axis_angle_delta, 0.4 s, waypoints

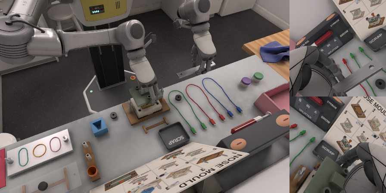R 594 8 129, 0 0 -100, 100 1 0, 85, tips 10 1 134, 26 103 136, 7 103 136, -11 47 60. L 590 239 158, 0 0 -100, -100 0 0, 19, tips 15 -32 134, 26 -67 136, 7 -67 135, -11 -47 60. Base. Camera 1002 -200 716, -53 26 -81, 42 91 1

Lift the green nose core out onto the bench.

right position: 4.8 -4.9 3.7; rotation: -0.81 0.54 0.24 0.1; gripper: 7.0; thumb: -0.2 1.4 0.0; index: -0.1 -0.5 0.1; middle: -0.1 -0.7 0.0; ring: 0.0 -0.1 0.0
left position: 0.0 0.0 0.1; rotation: 0.99 -0.11 0.01 0.1; gripper: 0.4; thumb: -0.1 -1.4 -0.4; index: -0.1 0.6 -0.2; middle: 0.0 0.7 -0.3; ring: 0.0 0.1 0.0
base: 0.0 0.0 0.0
